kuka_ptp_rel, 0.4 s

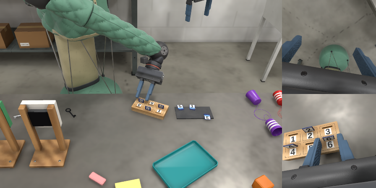R joints 109 15 -128 98 -108 93 -39, 835 -99 39, 37 -66 -65, -86 -50 2, 34. L joints 110 51 -95 105 104 -97 54, 750 264 280, 0 0 -100, 0 -100 0, 110. Torso joints 492. Camera 1447 -563 681, -62 46 -63, 59 81 1

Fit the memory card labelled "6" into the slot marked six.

R: PTP_REL {A1 2.56, A2 1.61, A3 1.86, A4 1.47, A5 2.28, A6 0.78, A7 -2.03}
